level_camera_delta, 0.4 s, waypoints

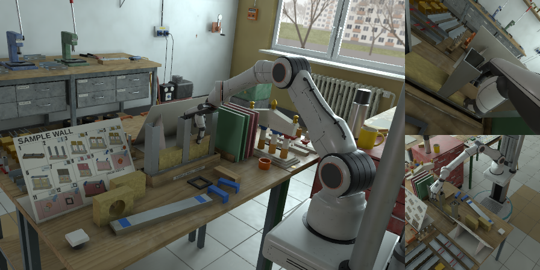R 11 612 1515, 1 100 2, -71 0 71, 43, tips 21 32 177, 33 97 178, 9 97 178, -14 61 80, -31 59 72. Base. Camera 759, 3 36 93, 100 -9 0

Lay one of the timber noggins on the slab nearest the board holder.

R500501500500500500513t500492500i500510500m500512500r500500504l501498505
